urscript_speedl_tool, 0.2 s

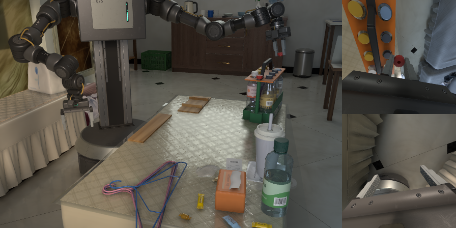R -433 543 1369, 0 100 0, -96 0 -29, 110. L 545 259 1604, 16 97 -20, 76 -25 -60, 26. Base. Camera 584, 0 34 94, 100 1 0

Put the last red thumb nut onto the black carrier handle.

speedl(in_tool([0.000, 0.000, 0.000, 0.00, 0.00, 0.00]), a=5) # right
rq_move(0) # right
speedl(in_tool([0.226, -0.082, -0.032, 0.25, 0.07, -0.65]), a=5) # left
rq_move(205) # left
set_base([0.000, 0.000, 0.00])
